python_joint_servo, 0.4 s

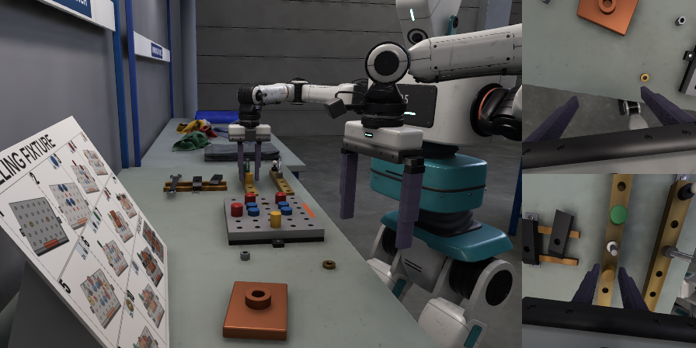R joints 95 80 -95 115 -89 90 -38, 380 -392 44, 0 0 -100, -95 31 0, 38. L joints 128 50 -124 103 -67 82 -136, 451 272 128, 0 0 -100, 0 -100 0, 128. Torso joints 333. Base. Camera 895 758 372, -42 -87 -25, -90 43 2
right.servo_j([1.659, 1.404, -1.652, 2.000, -1.553, 1.572, -0.658])
right.gripper.move(0.038)
left.servo_j([2.242, 0.865, -2.171, 1.794, -1.175, 1.430, -2.370])
left.gripper.move(0.128)
torso.move(0.333)
base.move(0.000, 0.000, 0.000)

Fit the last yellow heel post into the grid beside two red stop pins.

right.gripper.move(0.000)
